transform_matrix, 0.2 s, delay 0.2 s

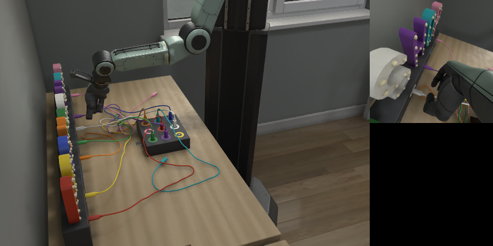R 346 -500 83, 43 -9 -90, -82 -46 -34, 10, tips 22 36 129, 23 77 130, 8 52 89, -14 49 80. Base. Camera 1432 187 840, -82 -22 -53, -26 97 -1
matrix: 0.385 -0.819 0.425 0.346 -0.884 -0.460 -0.085 -0.500 0.266 -0.343 -0.901 0.083; gripper: 0.010; thumb: 0.022 0.036 0.129; index: 0.023 0.077 0.130; middle: 0.008 0.052 0.089; ring: -0.014 0.049 0.080
base: 0.000 0.000 0.000

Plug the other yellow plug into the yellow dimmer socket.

matrix: 0.386 -0.819 0.425 0.347 -0.884 -0.460 -0.085 -0.499 0.266 -0.343 -0.901 0.094; middle: 0.008 0.052 0.090
